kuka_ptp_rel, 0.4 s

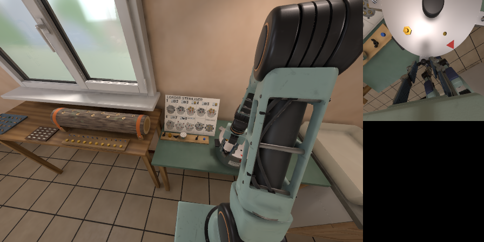R joints -6 24 -20 128 16 30 -3, 395 -76 186, 0 0 -100, -39 -92 0, 40. Torso joints 439. Base. Camera 0 144 798, 70 7 -71, 11 -99 0

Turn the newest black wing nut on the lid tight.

PTP_REL {A1 -10.48, A2 2.37, A3 -12.04, A4 -0.11, A5 10.02, A6 2.04, A7 42.22}
GRIP(34.7)
